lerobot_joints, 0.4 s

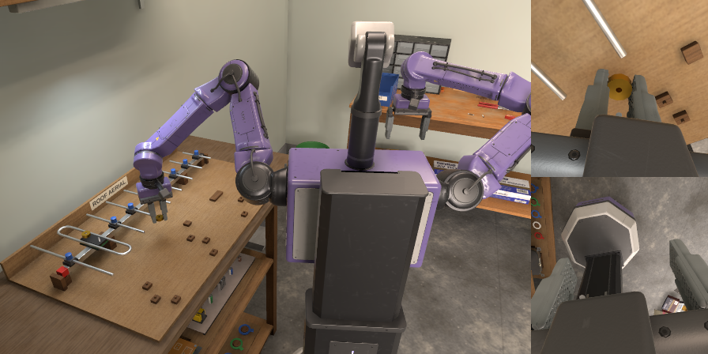R joints 151 51 60 117 -12 -115 95, 381 -189 300, 0 0 -100, 0 -100 0, 94. L joints 136 7 -74 125 73 -59 -69, 195 564 90, 0 0 -100, 47 -88 0, 23. Torso joints 645. Base. Camera -814 158 859, 85 6 -52, 7 -100 -1
{"right_j1.pos": 150.8, "right_j2.pos": 51.2, "right_j3.pos": 60.2, "right_j4.pos": 117.0, "right_j5.pos": -11.8, "right_j6.pos": -114.5, "right_j7.pos": 94.9, "right_grip.pos": 100, "left_j1.pos": 136.1, "left_j2.pos": 6.7, "left_j3.pos": -73.6, "left_j4.pos": 125.3, "left_j5.pos": 72.6, "left_j6.pos": -59.0, "left_j7.pos": -69.1, "left_grip.pos": 24, "t1.pos": 644.6, "forward.pos": 0.0, "left.pos": 0.0, "turn_left.pos": 0.0}

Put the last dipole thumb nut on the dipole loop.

{"right_j1.pos": 150.7, "right_j2.pos": 51.3, "right_j3.pos": 60.2, "right_j4.pos": 117.1, "right_j5.pos": -12.0, "right_j6.pos": -114.4, "right_j7.pos": 94.9, "right_grip.pos": 100, "left_j1.pos": 137.5, "left_j2.pos": 17.9, "left_j3.pos": -85.6, "left_j4.pos": 112.0, "left_j5.pos": 69.0, "left_j6.pos": -69.0, "left_j7.pos": -55.6, "left_grip.pos": 0, "t1.pos": 645.5, "forward.pos": 0.0, "left.pos": 0.0, "turn_left.pos": 0.0}
